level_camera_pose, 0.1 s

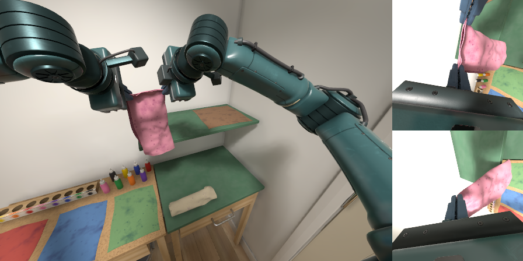R -90 90 397, -51 49 70, 19 86 -46, 2. L -188 95 357, -7 50 87, 18 86 -48, 3. Base. Head -12 30. Camera 1461, 0 50 87, 100 0 0
R478522349449549570519586454002 L453524339493550587518586452003 B500500500 E500500

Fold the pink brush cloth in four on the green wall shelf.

R476523354449551570520585452000 L451525344493551586519585451000
